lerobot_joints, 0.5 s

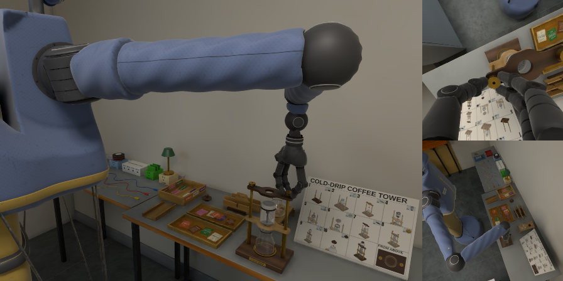R joints 104 66 -114 106 -77 1 55, 687 -510 311, 1 0 -100, 26 96 0, 16, tips 0 -20 177, 15 19 178, -15 18 178. Torso joints 896. Base. Camera -183 -968 735, 68 69 -25, 71 -70 2
{"j1.pos": 103.6, "j2.pos": 65.5, "j3.pos": -114.3, "j4.pos": 105.8, "j5.pos": -76.6, "j6.pos": 1.4, "j7.pos": 54.7, "grip.pos": 10, "thumb_x.pos": 0.0, "thumb_y.pos": -20.1, "thumb_z.pos": 176.8, "index_x.pos": 15.2, "index_y.pos": 19.1, "index_z.pos": 178.3, "middle_x.pos": -15.2, "middle_y.pos": 17.6, "middle_z.pos": 177.9, "t1.pos": 896.4, "forward.pos": 0.0, "left.pos": 0.0, "turn_left.pos": 0.0}

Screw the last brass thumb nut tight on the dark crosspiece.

{"j1.pos": 101.9, "j2.pos": 65.9, "j3.pos": -111.8, "j4.pos": 106.2, "j5.pos": -77.8, "j6.pos": 0.8, "j7.pos": 109.4, "grip.pos": 1, "thumb_x.pos": 0.0, "thumb_y.pos": -4.4, "thumb_z.pos": 170.9, "index_x.pos": 15.2, "index_y.pos": 8.3, "index_z.pos": 174.6, "middle_x.pos": -15.2, "middle_y.pos": 7.4, "middle_z.pos": 174.1, "t1.pos": 894.7, "forward.pos": 0.0, "left.pos": 0.0, "turn_left.pos": 0.0}
